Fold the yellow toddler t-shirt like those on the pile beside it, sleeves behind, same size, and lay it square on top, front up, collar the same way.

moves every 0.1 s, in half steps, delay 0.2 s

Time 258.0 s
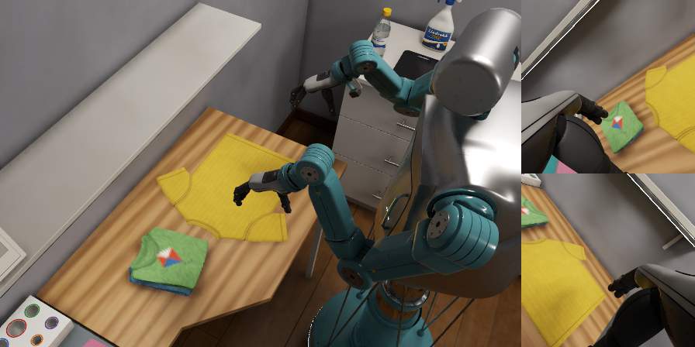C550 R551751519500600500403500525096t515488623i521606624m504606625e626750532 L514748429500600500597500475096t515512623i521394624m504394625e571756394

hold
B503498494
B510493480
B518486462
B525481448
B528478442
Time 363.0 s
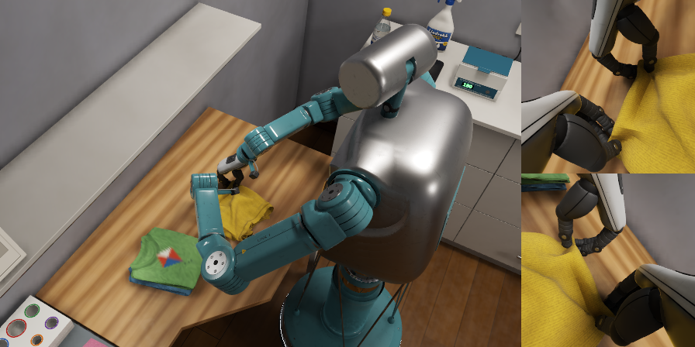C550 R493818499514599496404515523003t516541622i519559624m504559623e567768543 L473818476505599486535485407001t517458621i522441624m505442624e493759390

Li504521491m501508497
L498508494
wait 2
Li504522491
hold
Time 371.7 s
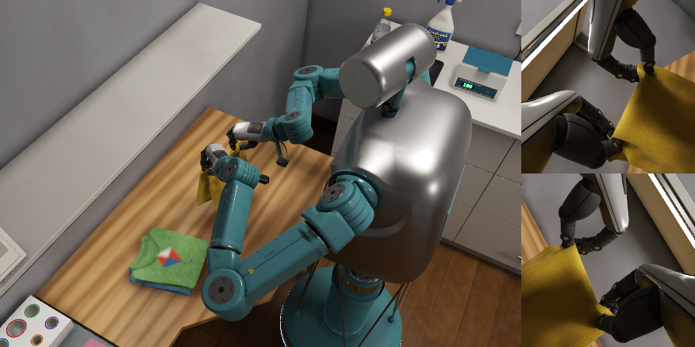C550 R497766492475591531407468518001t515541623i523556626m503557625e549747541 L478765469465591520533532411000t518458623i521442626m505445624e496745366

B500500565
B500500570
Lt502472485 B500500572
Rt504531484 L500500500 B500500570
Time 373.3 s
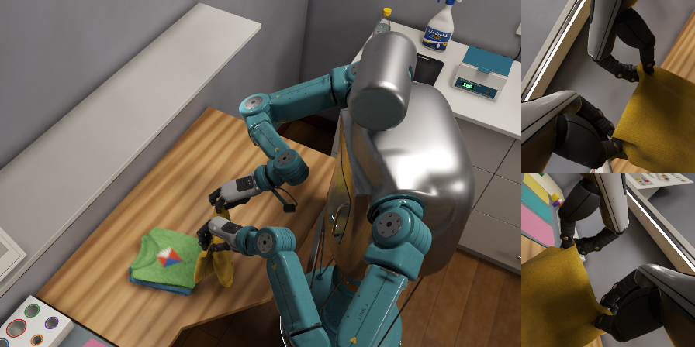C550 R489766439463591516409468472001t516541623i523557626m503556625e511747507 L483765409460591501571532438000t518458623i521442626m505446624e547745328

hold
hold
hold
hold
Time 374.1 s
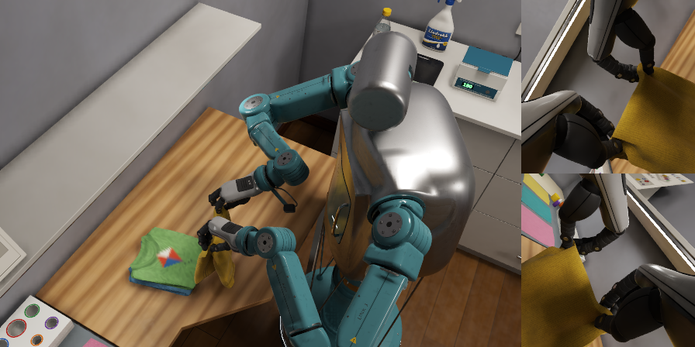C550 R489766439463591516409468472001t516541623i523557626m503556625e511747507 L483765409460591501571532438000t518458623i521442626m505446624e547745328

hold
hold
hold
hold
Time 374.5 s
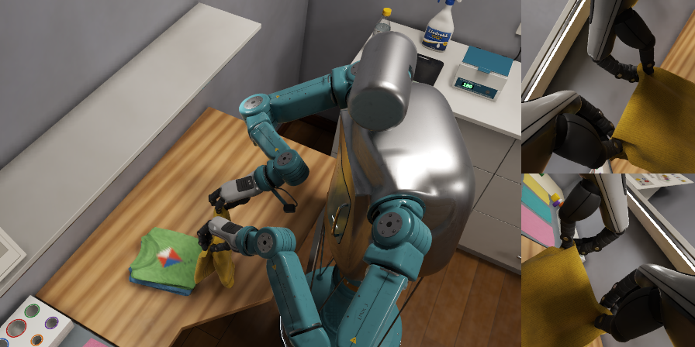C550 R489766439463591516409468472001t516541623i523557626m503556625e511747507 L483765409460591501571532438000t518458623i521442626m505446624e547745328

hold
R490496502500500502500 L490496502500500502500
R480492502500500504500 L480494506502500504500
R470494504500500504500 L470494506502500504500
R464498504500500504500 L464498506500500504500
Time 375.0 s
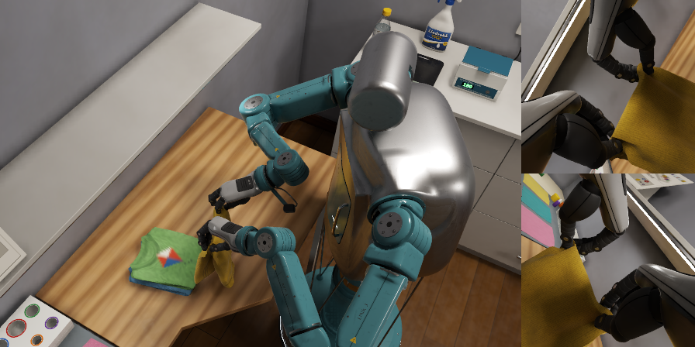C550 R488765439462591516410468472001t516541623i523557626m503556625e511747507 L482765410459591501571532438000t518458623i521442626m505446624e547745328

R458498506500500504500 L456500508500500504500
R452500508500500506500 L452500508502500504500
R446500510502500506500 L446498508502502506500
R444500510502500506500e496486520 L442498508502502506500
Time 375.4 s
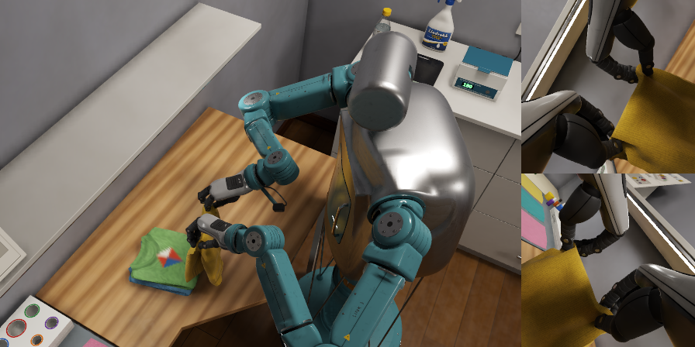C550 R481764440460590516410465472001t516541623i523557626m503556625e511746510 L474765411457590501570535438000t518458623i521442626m505446624e543746331

R440500510500500506500e496484520 L438500510502500506500
R438500512500500506500 L436502510502500506500
R434502511502500506500 L434502509500500508500
R432502511502500506500 L434502509500500508500
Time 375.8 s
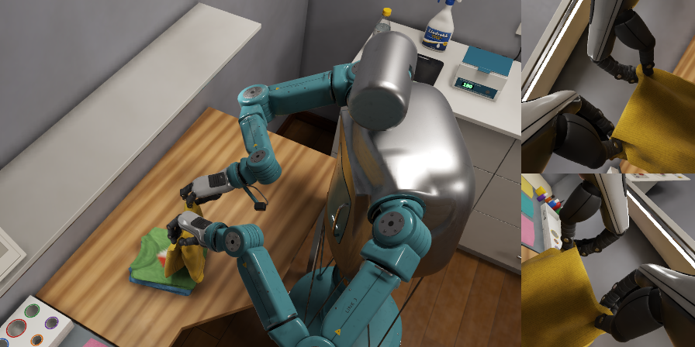C550 R469764442456588517412462472001t516541623i523557626m503556625e510743513 L462764413454589503568538438000t518458623i521442626m505446624e538747336

R432502511500500508500 L432502511502500508500
R432502511500500508500 L432502511502500508500
R434502509500500508500e496490502 L434502509502500506500
R436502510502498506500e494488500 L436502510502500506500
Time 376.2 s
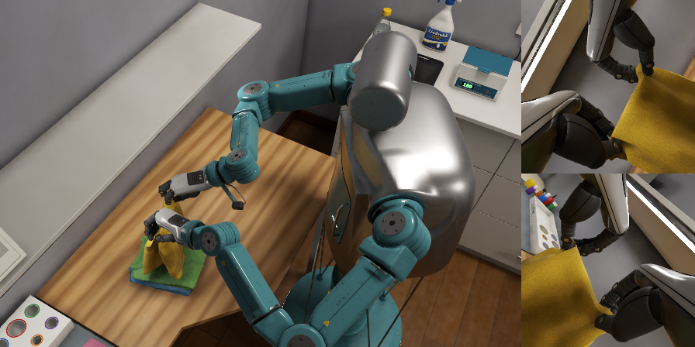C550 R454765444453586519413458472000t515541623i523557626m503556625e510742515 L448765416449586504566542438000t518458623i521442626m505446624e532749343

R440504510502498506500e496492498 L438504510502500506500
R442504510500500506500e498494494 L440504510502500508500
R446504508500500506500 L444504508
R448504508500500506500 L450504506500500506500
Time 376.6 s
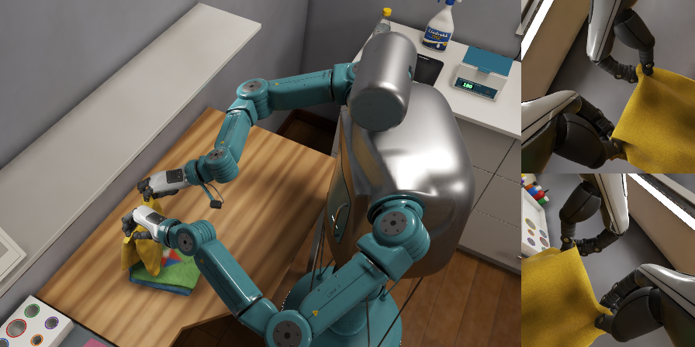C550 R441765447449584520415455471000t515541623i523557626m503556625e509740515 L434765418446584505564545438000t518458623i521442626m505446624e526748350

R454504508500500506500 L456502506
R462504506 L460502506502500504500
R470502504500500504500 L468502504502500504500
R476502504 L476502502500500504500
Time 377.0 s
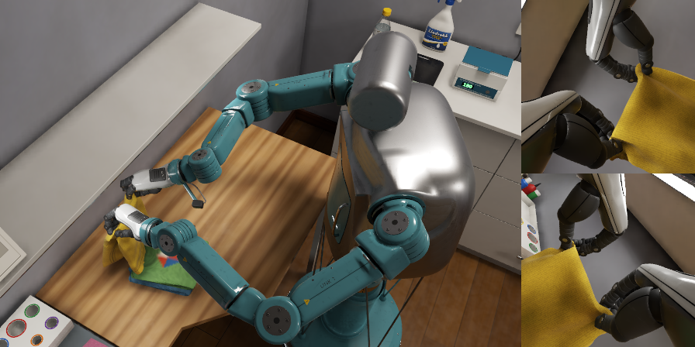C550 R429766449446582520417452472000t515541623i523557626m503557625e508739513 L423766420443582505563547438000t518458623i521442626m505446624e521747357

R486502502 L486500502
hold
hold
hold
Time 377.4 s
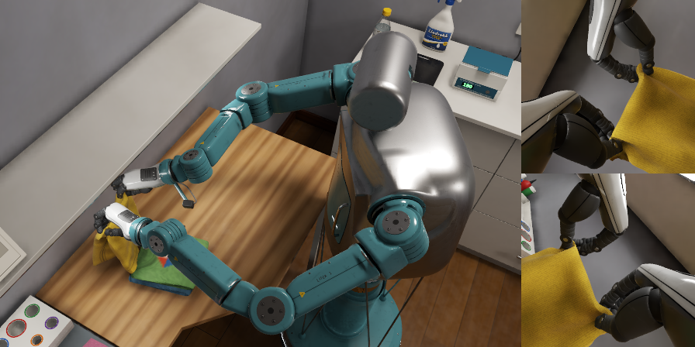C550 R424767450445581520418451472000t515541623i523557626m503556625e508739511 L418767421441581506561549438000t518458623i521442626m505446624e518746361

R500500500
hold
hold
hold
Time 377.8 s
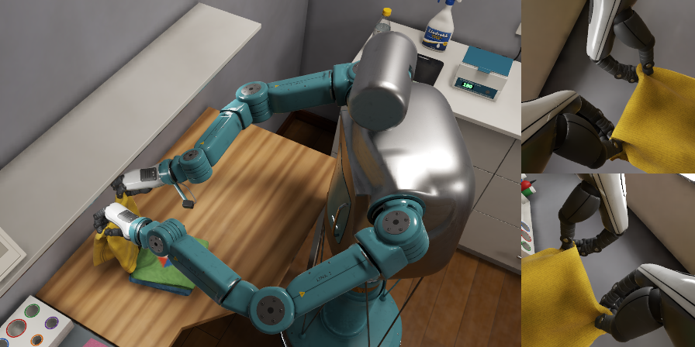C550 R424767450445581520418451472000t515541623i523557626m503557625e508739511 L418767421441581506561549438000t518458623i521442626m505446624e518746361

hold
hold
hold
hold
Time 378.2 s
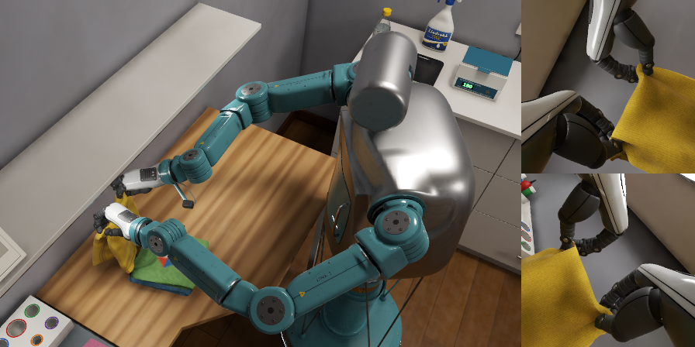C550 R424767450445581520418451472000t515541623i523557626m503557625e508739511 L418767421441581506561549438000t518458623i521442626m505446624e518746361

hold
hold
hold
hold
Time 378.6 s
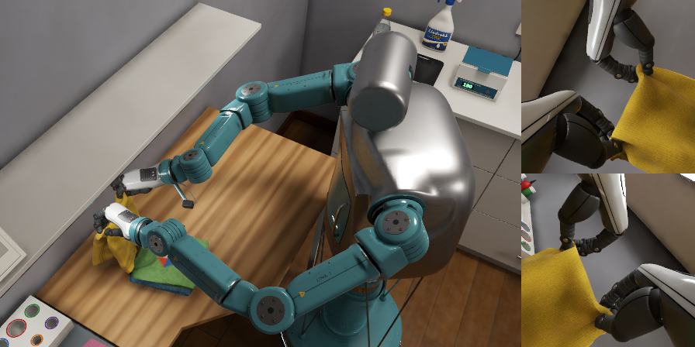C550 R424767449445581520418451472000t515541623i523557626m503557625e508739511 L418767421441581506561549438000t518458623i521442626m505446624e518746361

hold
hold
hold
hold
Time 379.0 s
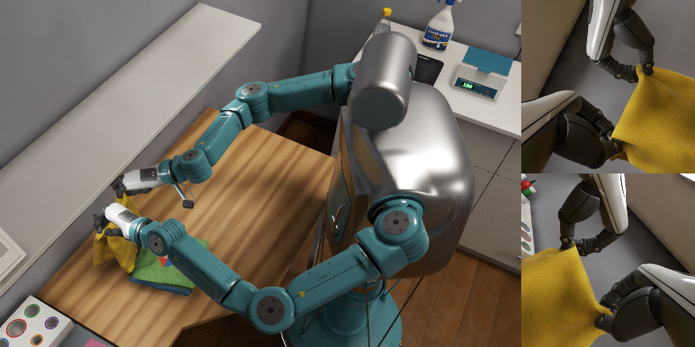C550 R424767449445581520418451472000t515541623i523557626m503557625e508739511 L418767421441581506561549438000t518458623i521442626m505446624e518746361

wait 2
R486504504502500502500 L486502504
R472508506 L472508508
R468514508 L466514510500502502500
R472520508 L470520506
R488526504 L488526502500500500500
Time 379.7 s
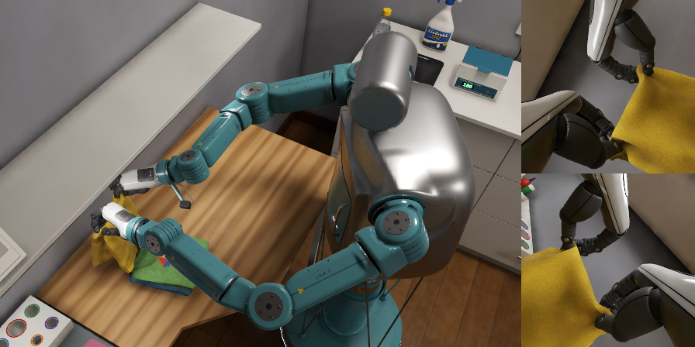C550 R421767450444580521418450471000t515541623i523557626m503557625e508739509 L415767421441581506562549438000t518458623i521442626m505446624e517745363

R506530498 L506528498
R524526494e504512510 L522526494
R534520494 L534520492
R538514494 L540516492
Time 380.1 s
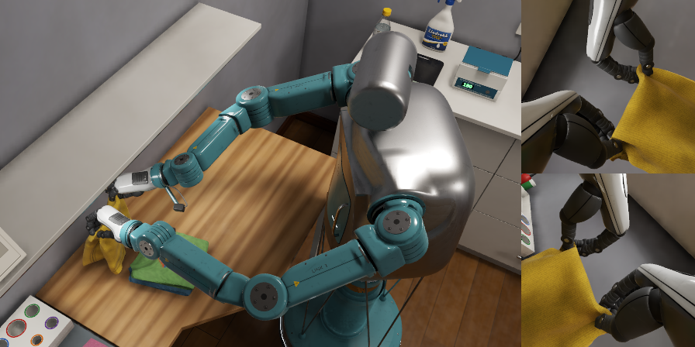C550 R419773451444580521418450471000t515541623i523557626m503556625e509741507 L412772422441581506561549438000t518458623i521442626m505446624e516745367

R542514492 L540514490
R542514490 L540512490
R540514490 L540512490e526518468
R538514492 L540514490e526516470
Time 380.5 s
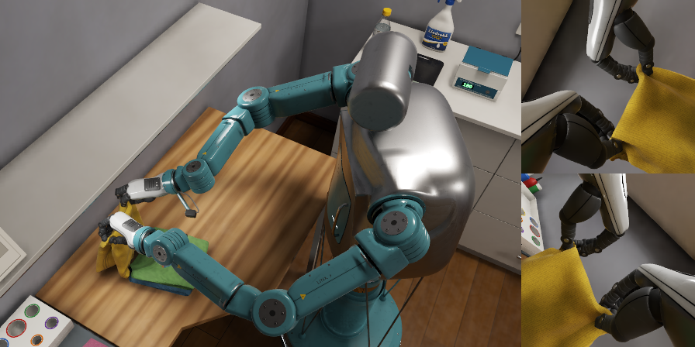C550 R426776449444580521418450471000t515541623i523557626m503556625e510744510 L419776420441581506561549438000t518458623i521442626m505446624e521751361

R538514492 L538516492
R536516494 L536516492
R534518494 L534518492
R530520492e504508502 L530518492
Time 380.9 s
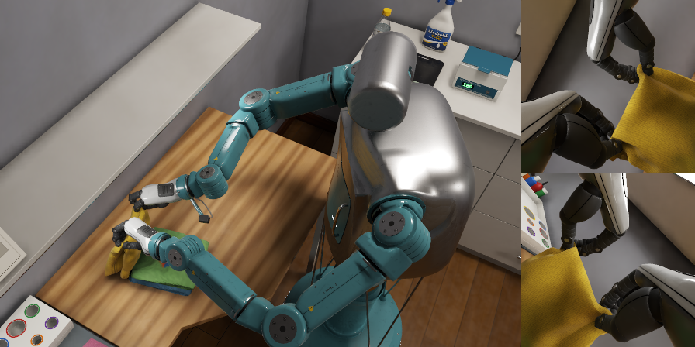C550 R435779447444580521418450471000t515541623i523557626m503556625e511747512 L428779419441580506561550438000t518458623i521442626m505446624e527755355

R526518494 L526518494
R516510496 L516512498
L506504498
hold
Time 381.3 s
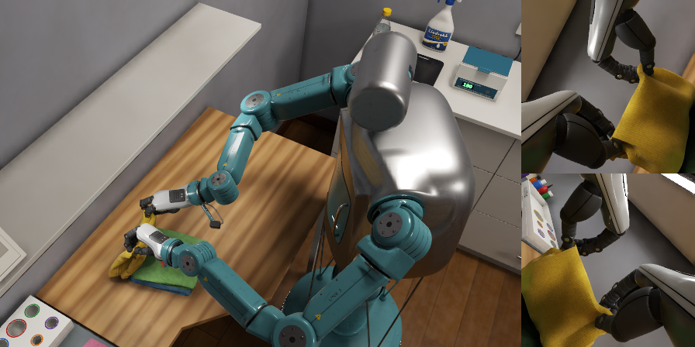C550 R441783446444580521418450472000t515541623i523557626m503556625e512750513 L434783417441581506561549438000t518458623i521442626m505446624e532759352

R500500500
L500500500
hold
L500502500
R508504498 L506506498
R514508498500500498500 L514510496
R520512496 L520512496
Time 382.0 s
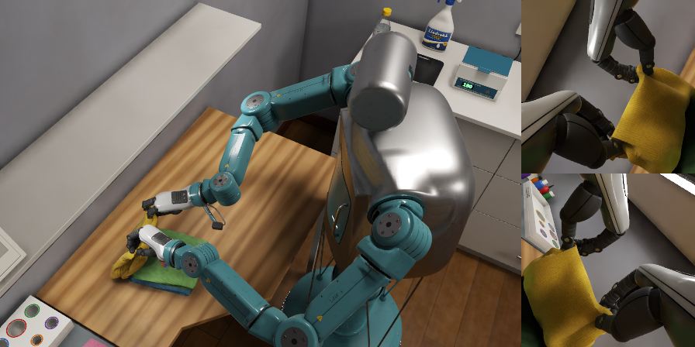C550 R442783446444580521418450472000t515541623i523557626m503556625e513750513 L435783417441581506561549438000t518458623i521442626m505446624e532760351

R522514496 L522514496
R524518494 L524516494
R524518494 L524518494
R526520494 L524520494
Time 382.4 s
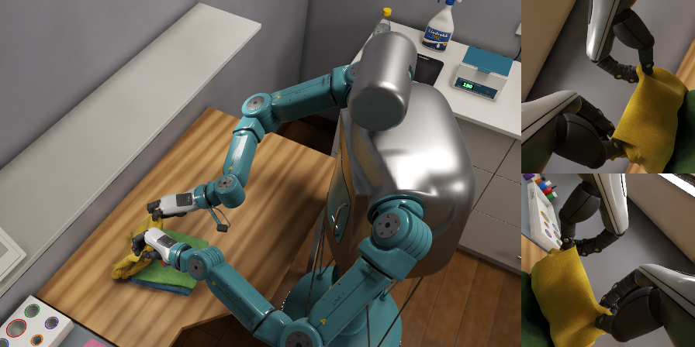C550 R446786445445581521418451472000t515541623i523557626m503556625e514752513 L439786416441581506561549438000t518458623i521442626m505446624e536762350

R526520494 L526520494
R526522496 L528522494
R526522496 L528522494
R528524494 L526524494
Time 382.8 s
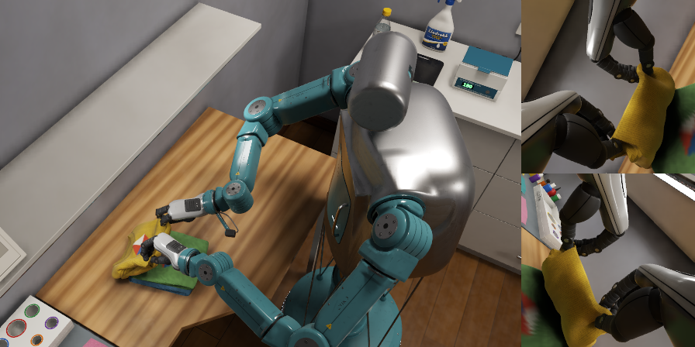C550 R451790444445581521418451472000t515541623i523557626m503556625e515755512 L444790415441581506561549438000t518458623i521442626m505446624e540765348

R528524494500500502500 L526524494
R528524494e508510498 L526526494500500502500
R526522494 L526524494
R526522494 L526522494
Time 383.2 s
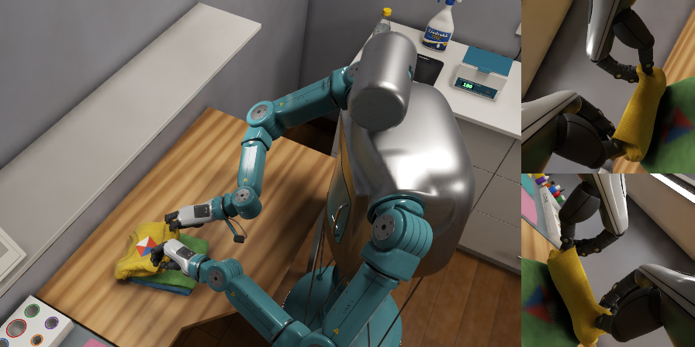C550 R457795442444581521418451472000t515541623i523557626m503556625e518759512 L450795414441581506561549438000t518458623i521442626m505446624e546768346

R526524496 L526522494
R526522496 L526520494
R524520494 L524520494
R524518494502498502500 L524520494
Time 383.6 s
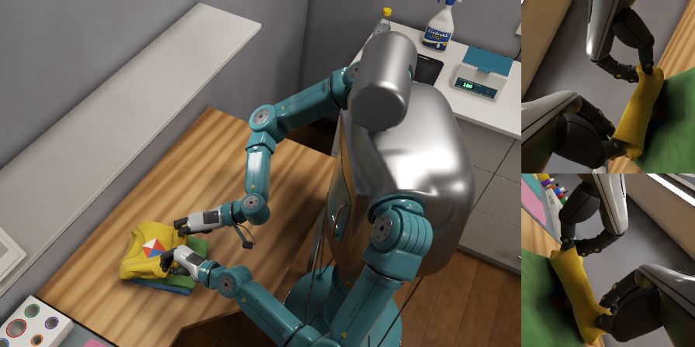C550 R462799441444580521418450472000t515541623i523557626m503556625e519761511 L455800412440580506561550438000t518458623i521442626m505446624e552771345

R520516496 L522518496
R520516496500500500500 L518514496502500502500
R518512496 L516512496
R510508498 L510508498
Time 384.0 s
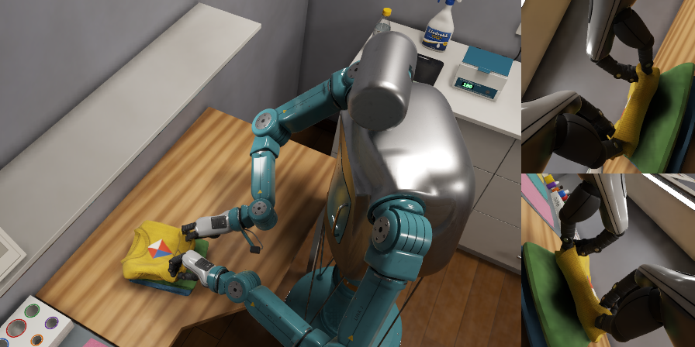C550 R467803440443580521419450471000t515541623i523557626m503556625e522764510 L460804411440580506561550438000t518458623i521442626m505446624e557773345

hold
L500502500
hold
hold
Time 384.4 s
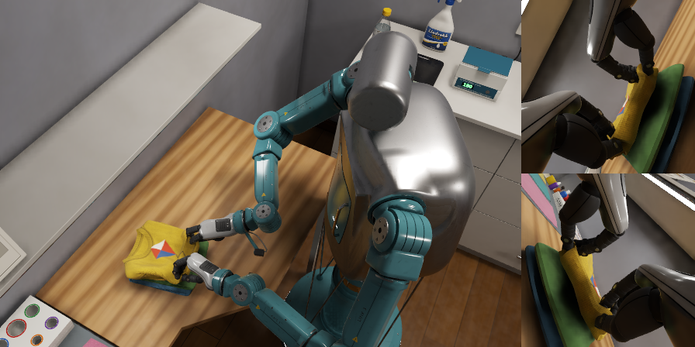C550 R469805440444580521418450471000t515541623i523557626m503556625e523766509 L462805411440579507560551438000t518458623i521442626m505446624e560774345

R504502500500498502500 L504500498
R506504500500498504500 L508504496500498502500
R510508498502500506500 L512506496500498504500
R512510498502500506500 L514508498500498506500
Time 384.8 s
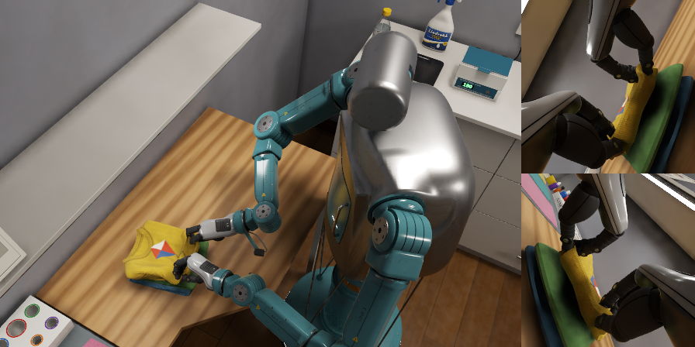C550 R470805440443580521419449471000t515541623i523557626m503556625e523766510 L463805411440579507560551438000t518458623i521442626m505446624e560774344

R514510496502500508500 L514510496502500506500
R514512498502500508500e502504494 L512512498502500508500
R514512498502500508500 L512514498502500508500
R512512498502500508500 L512514498502500508500
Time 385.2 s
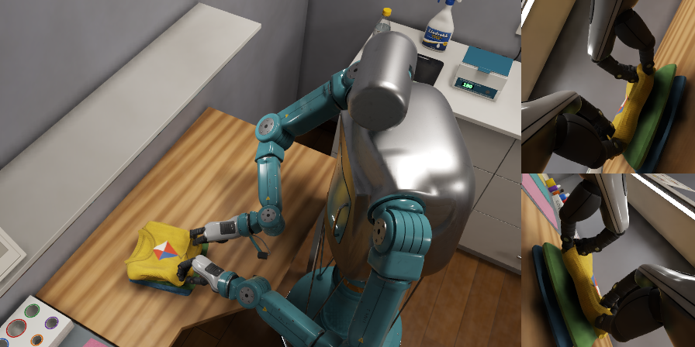C550 R472807439439577521421446470000t515541623i523557626m503556625e524767509 L465807410437577507559554439000t518458623i521442626m505447624e565777346

R510514496502498506500 L510514496500500508500
R508514498502498504500 L508514498500500506500
R506512500502500502500 L506512498
R504510500
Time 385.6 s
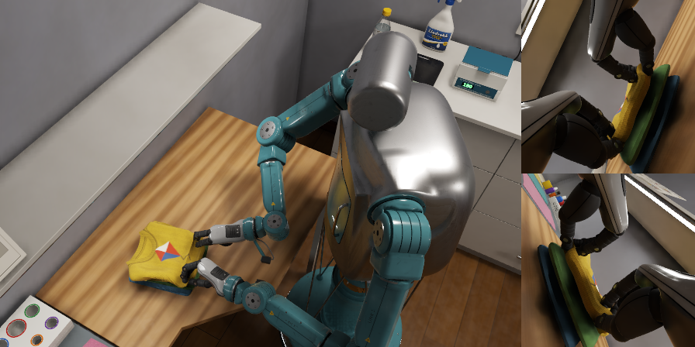C550 R474808439434572522425441469000t516541623i522557626m503556625e525768507 L467808410432572508555558440000t518458623i521442626m505447623e571780348

hold
hold
Li498525488
hold
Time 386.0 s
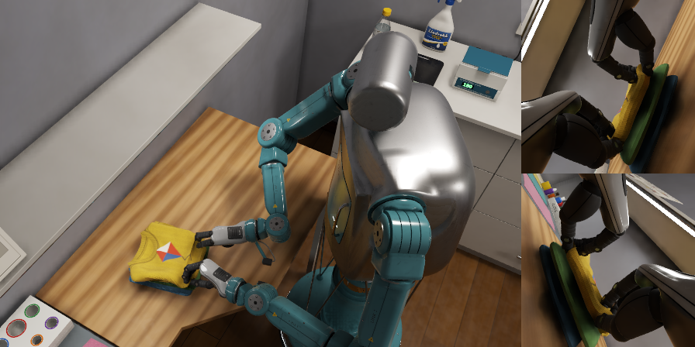C550 R474809439433571522426440469000t516541623i522558626m503556625e526769506 L468809409430571508554560440000t519458623i521442626m505447624e572781349

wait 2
R500506500 L500508500t500472486
R498500500t503527487i497478490m501490496 L498502502t500475488i497522490m500506497
R494494500t501513495i498487495m501495498 L498496502t498488495i497512495m500501499
R494492498t500496500i498500498m501503500 L496494502t497505501i500500499m500493502
R494494498t499495501i498501499m501501500 L494494504t497507501i502499500m500494502
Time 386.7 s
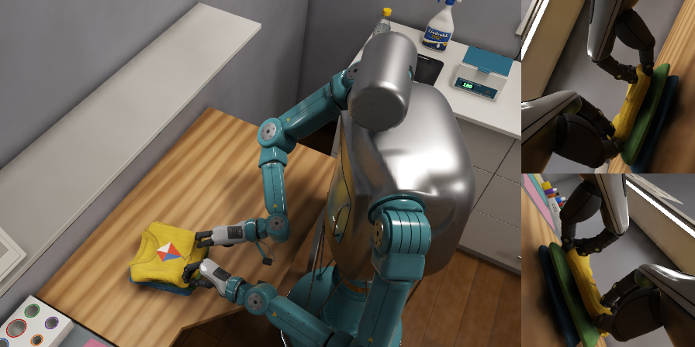C550 R474808439433571523426440469001t516541623i524557626m503557625e525769507 L468808410431572508554559440000t518458623i520442626m504448623e572781349

R494494498t499489501i499506499m501507500 L496494504t497513501i501494500m500489502
R496496498t500493501i499504500m500504500 L498494504t497508501i501497500m500495501
R498496498t500490500i499508500m500508500 Lt499509500i500493499m500493500
R500494498t500498500i500502500m500502500 L500496500t500504500i500497500m500498500
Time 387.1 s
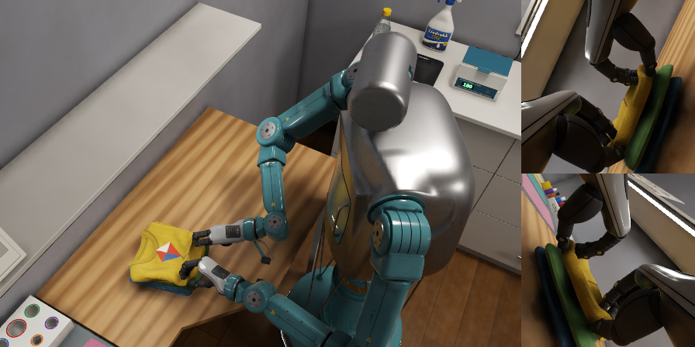C550 R473807438434571523426441469014t515532625i521561625m504561625e525768507 L467807410431572508554559440015t515468624i521439625m504438625e571780349

R502494498t500494500i500506500m500506500 L502494500t500508500i500494500m500494500
R502494498t500498500i500502500m500502500 L504494500t500504500i500497500m500498500
R506496498t500495500i500506500m500506500 L506496498t500505500i500494500m500494500
R508496498t500498500i500502500m500502500 L508496498t501501500i500497500m500497500
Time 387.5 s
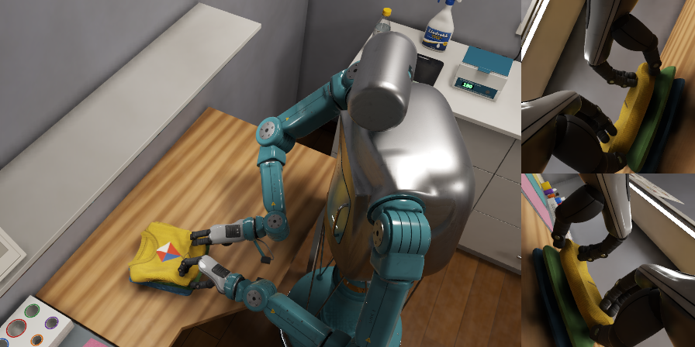C550 R473806438434571523426441469026t515526625i521567625m504567625e525768506 L467806410431572508554559440028t515475624i521433625m504432626e570780348

R512498500t500495500i500505500m500505500 L510498496t501503500i500496500m500496500
R514498500m500503500 L512498494
R516500502 L514498492m500498500
R518500502 L514500490
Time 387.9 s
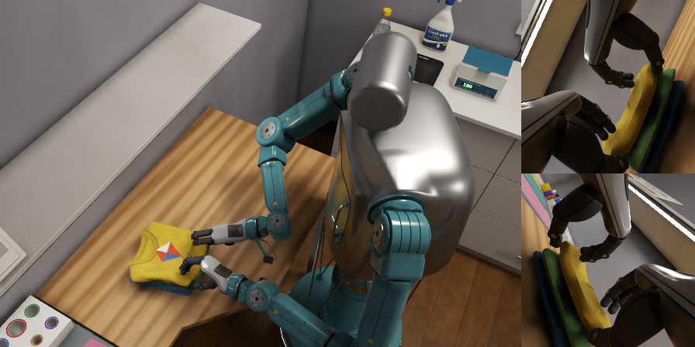C550 R475805438434571522426441469035t515522625i521572625m504572625e525768506 L469805410431572508554559440035t515478624i521428625m504428626e572780347

R518500502 L514502490
R514500502 L514500492
R512500500 L512500494
R510500500 L508500496
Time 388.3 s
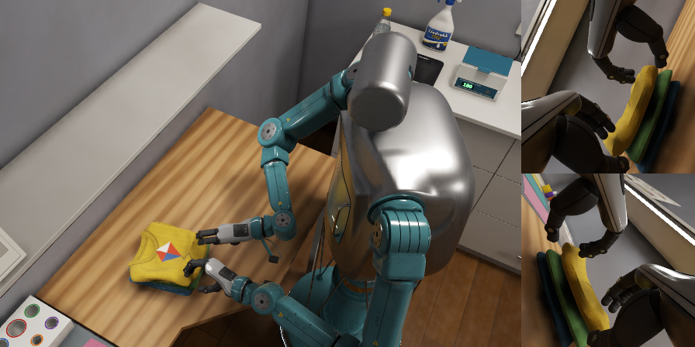C550 R479805438434571523426441469038t515520625i521573625m504573625e526769507 L472805408431572508554559440037t515479624i521427625m504427626e575779346

L504500498
hold
hold
R500492506498500496500t500498500i500502500m500502500e492490510 L498490494502498496500t500503500i500497500m500497499
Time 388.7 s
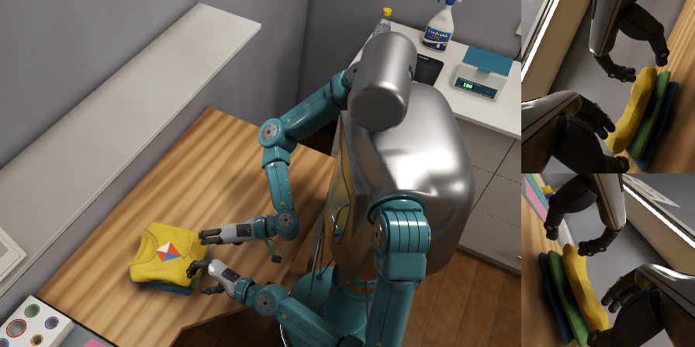C550 R480805438434571522426441469038t515520625i521573625m504573625e526770507 L474805407431572508554559440037t515479624i521427625m504427626e577779345

R502482512496500492500t500492500i500508500m500508500 L494480488502498492500t500509500i500491500m500492499
R502472518494498490500t501487500i500513500m500513500 L492474486502498488500t500514500i500486500m500487500
R502470520492498488500t501485500i500514500m500514500 L492472484502498486500t500514500i500486500m500486500
R502466522492498486500m500510500 L492466482502498484500t500510500
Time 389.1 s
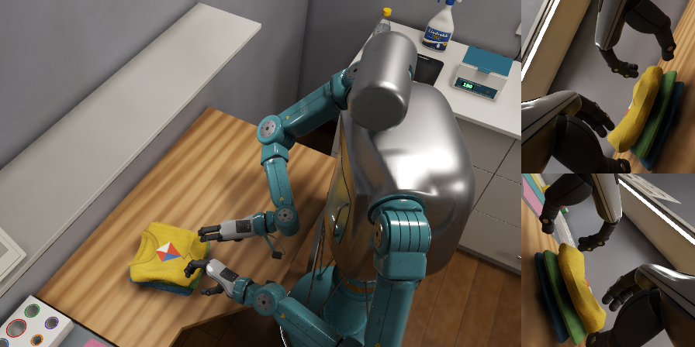C550 R481802440436574521424443470048t515515625i521579625m504579625e525768509 L473802406434574508557557441049t515485624i521421625m504421625e575777343

R502464522492498484500 L490464480502498482500
R502462524492498484500 L488462478502496482500
R502462526492498484500e488480538 L488462476502496482500
R504462528492498482500e490478538 L488460476504496480500e464444466
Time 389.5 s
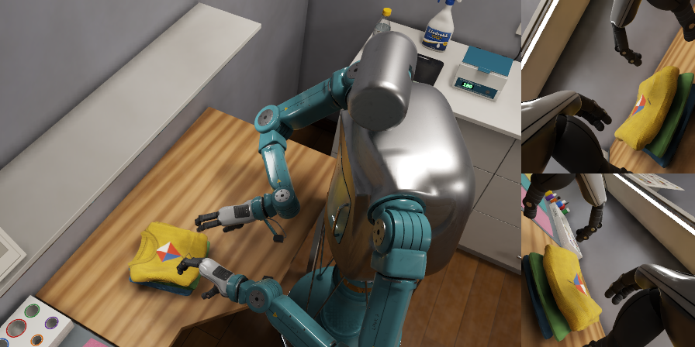C550 R482795444444582515418450472072t515503625i521590625m504591625e523766516 L472796402443582508565551443072t515497624i521410625m504410625e568768335

R502462528492498482500e492480540 L488462474504496480500e466444470
R502464530490498482500e496480540 L488462474502496480500e472450476
R504466530490498482500 L488464476502498480500
R504466528490498482500 L488466476504498480500
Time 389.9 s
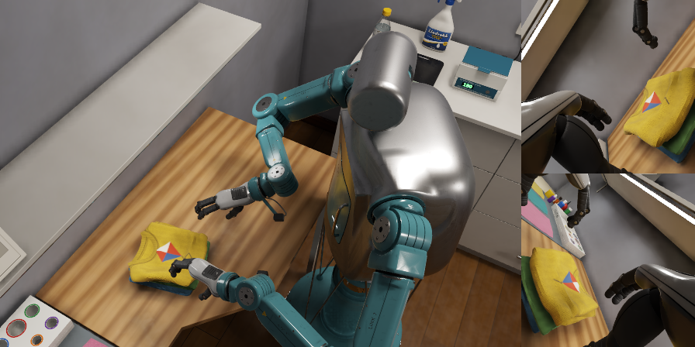C550 R483788450455589509413459473073t515502625i521590625m504591625e522762524 L469788396454589508573542446073t515497624i521410625m504409625e561758329

R502468526492498482500 L488468476504496480500
R502472526492498484500 L488470476502496482500
R502474526492498486500 L488474478502496482500
R502476524492498486500 L490476480502496484500
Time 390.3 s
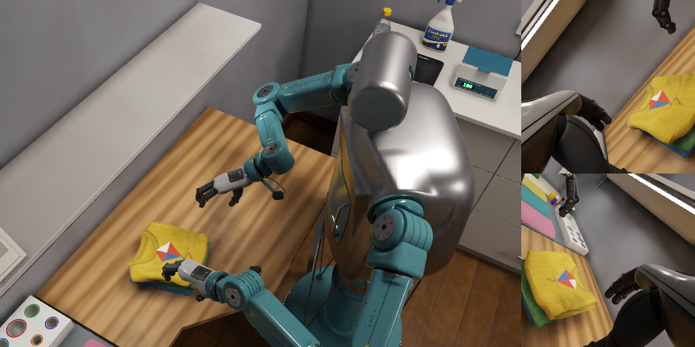C550 R484781455467594502409468474073t515502625i521590625m504591625e521758532 L468781391468594509580532449073t515497624i521410625m504409625e556749326

R500478520494498486500 L492478482502498486500
R500482518494498488500 L492482484502498488500
R502486514496500490500 L492484486502498490500
R500492510498500494500
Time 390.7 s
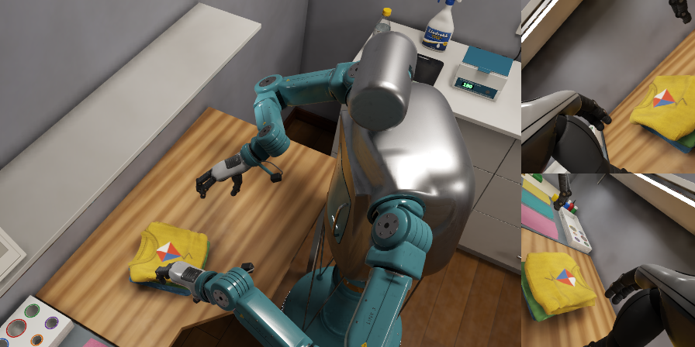C550 R485776460477597496406476474073t515502625i521590625m504591625e522755539 L466776387478597510584524451073t515497624i521410625m504409625e553745325

L498496498500500498500
R500500500
hold
hold
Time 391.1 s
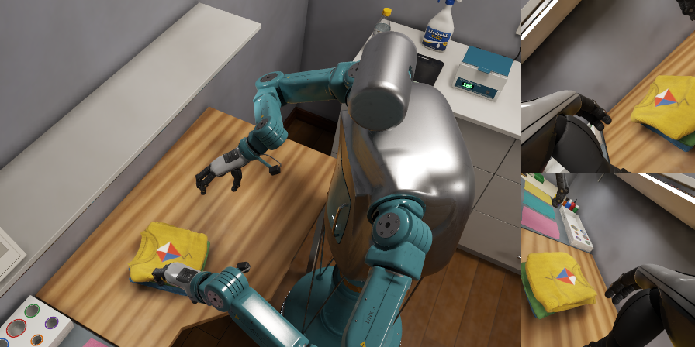C550 R485775461480598495406479474073t515502625i521590625m504591625e523754541 L465775386482598510585521452073t515497624i521410625m504409625e551744325

R494504500498502500500t500505500i500493500m500494500 L494504502500498500500t500493500i500507500m500506500
R484508500496506498500t500511500i500488500m500489500 L486508506500496498500t500487500i500512500m500511500
R478512502496508498500t500511500i500487500m500488500 L480510510500496498500t500487500i500513500m500512500
R476514502496508498500t500510500i500488500m500488500 L476512510500496498500t500488500i500512500m500512500
R474514500496510496500t500510500i500488500m500488500 L474514512498494498500t500490500i500512500m500511500
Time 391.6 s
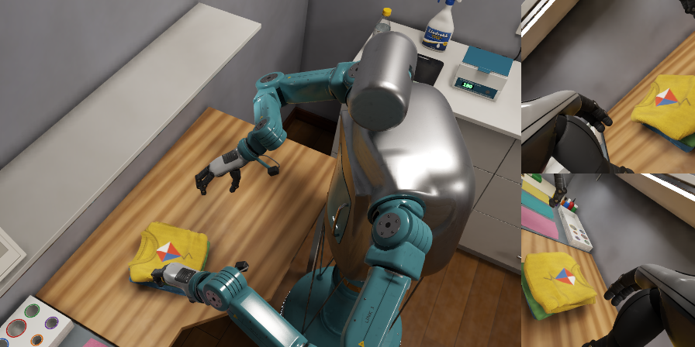C550 R483775461480598494405480476062t516507625i521584625m504585625e523754541 L464775387482598510586520453060t515491624i521416625m504415625e550745326

R472516500496510496500t499510500i500495500m500489500e496500494 L472516512498494498500t500491500i500512500m500511500
R470520502496512496500t500510500i500495500m500495500 L472518512498494498500t500491500i500511500m500511500
R468522502494512496500t500502499m500498499 L470518514500494498500t500490500i500505500m500504500
R466524500494512496500t501512497i500489498m500494498 L468522516500492498500t500497500i500503500m500504500
